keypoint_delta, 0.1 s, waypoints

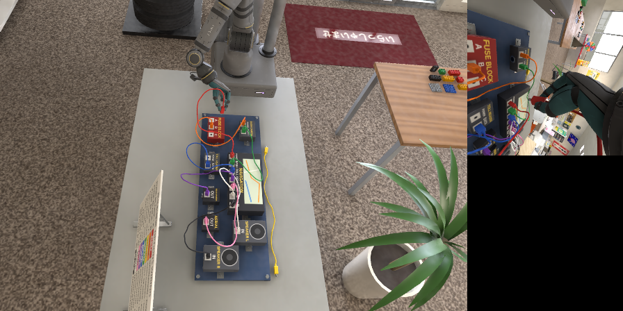R 61 973 807, 9 63 -77, 95 17 26, 2, tips 14 30 104, 14 50 105, 6 38 53. Base. Camera 1184, 9 85 52, 99 -11 0

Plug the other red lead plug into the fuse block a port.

R464575548505531529497526526t502524488i504475487m500500500 B501501500
